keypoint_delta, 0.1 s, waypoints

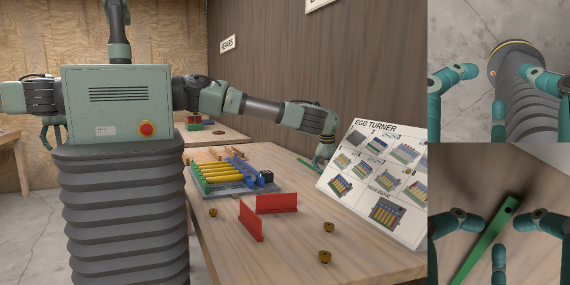R 472 379 1064, 10 99 8, -99 11 -10, 36, tips 0 -26 133, 23 13 134, -22 13 132. L -628 223 1038, 0 100 0, 45 0 89, 54, tips 0 35 147, 31 -18 147, -31 -18 147. Base. Camera 387, 0 21 98, 100 2 0

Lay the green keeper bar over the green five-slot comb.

R483476541t500500500i500500500m501500501 L500500501501500503496499495t500500500i499500499m500500500 B500500500
